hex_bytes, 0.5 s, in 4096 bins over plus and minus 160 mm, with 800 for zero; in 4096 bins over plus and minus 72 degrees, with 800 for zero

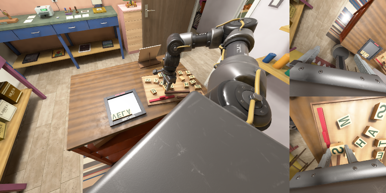R 142 536 502, 1 100 1, -32 0 95, 42. L -549 174 166, 0 100 1, 73 0 69, 110. Base. Head -43 53. Camera 1487, -1 79 61, 100 1 0

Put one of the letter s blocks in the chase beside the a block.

D7D6898147FA8067CEAF6800800800800800800000800800800800800
